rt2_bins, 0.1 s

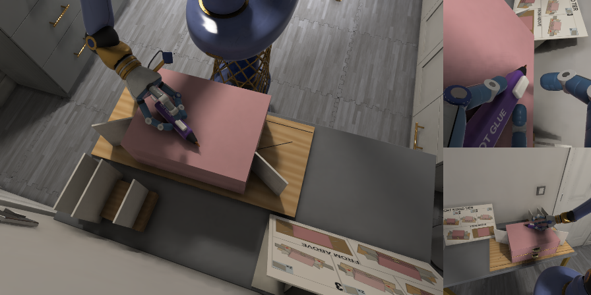R 517 70 192, 31 85 -42, 90 -13 41, 40, tips 0 -22 148, 32 19 140, -20 15 145. Base. Camera 756 323 807, -32 -18 -93, -40 92 -4

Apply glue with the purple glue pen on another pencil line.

0 128 124 138 127 127 128 166 128 124 128 130 130 130 125 129 129 128 128 128
